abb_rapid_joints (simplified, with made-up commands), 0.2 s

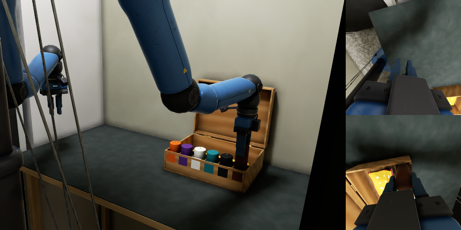R joints 16 21 74 0 -95 74, 544 -349 149, 0 0 -100, -100 0 0, 43. L joints 29 -5 117 0 -112 38, 354 366 203, 0 0 -100, 92 -39 0, 18. Torso joints 844. Base. Camera -393 -601 527, 84 48 -27, 50 -86 4
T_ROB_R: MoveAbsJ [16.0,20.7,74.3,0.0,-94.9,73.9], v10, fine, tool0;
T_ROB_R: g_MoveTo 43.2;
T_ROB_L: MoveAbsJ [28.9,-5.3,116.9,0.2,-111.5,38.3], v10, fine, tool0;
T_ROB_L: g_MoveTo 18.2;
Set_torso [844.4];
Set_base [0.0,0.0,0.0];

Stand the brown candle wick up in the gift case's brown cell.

T_ROB_R: MoveAbsJ [16.0,20.7,73.5,0.0,-94.0,73.9], v30, fine, tool0;
T_ROB_R: g_MoveTo 34.2;
Set_base [-0.1,0.0,0.0];
